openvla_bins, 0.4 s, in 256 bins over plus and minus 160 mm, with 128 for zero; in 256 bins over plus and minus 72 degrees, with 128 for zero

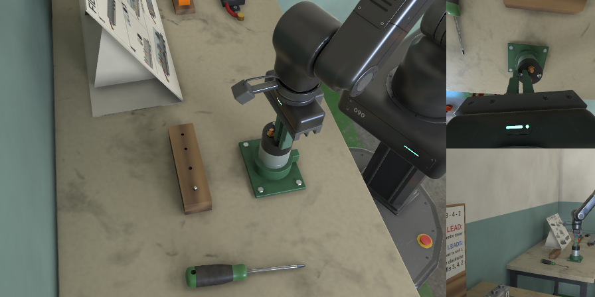R 104 -17 766, -4 58 82, -39 -76 52, 8. Camera 731, 4 -58 -82

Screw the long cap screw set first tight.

128 128 128 125 178 198 0
